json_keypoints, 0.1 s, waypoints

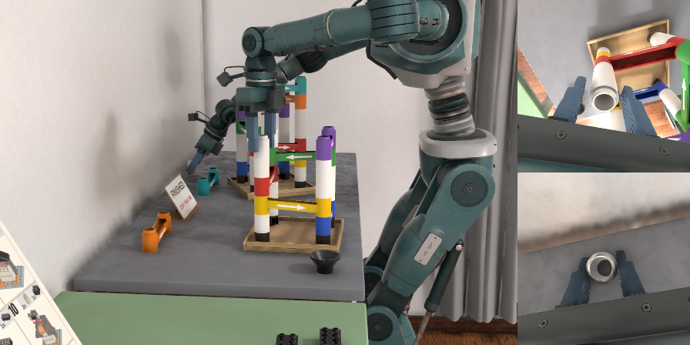R 681 -282 30, 54 0 -84, 0 -100 0, 31. L 388 364 225, 0 0 -100, -51 -86 0, 45. Base. Camera 217 1796 486, 12 -97 -22, -99 -12 -1
{"right": {"points": [616.0, -281.7, 130.5, 681.4, -256.3, 29.9, 681.4, -307.5, 30.0]}, "left": {"points": [388.1, 364.8, 344.7, 371.9, 336.5, 224.7, 404.8, 392.4, 224.6]}, "base": [0.0, 0.0, 0.000]}

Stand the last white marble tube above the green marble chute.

{"right": {"points": [616.3, -281.0, 190.2, 681.7, -271.7, 89.4, 681.4, -292.3, 89.5]}, "left": {"points": [391.7, 360.3, 402.3, 371.6, 334.6, 282.4, 412.0, 385.2, 282.3]}, "base": [-0.4, 0.0, 0.000]}
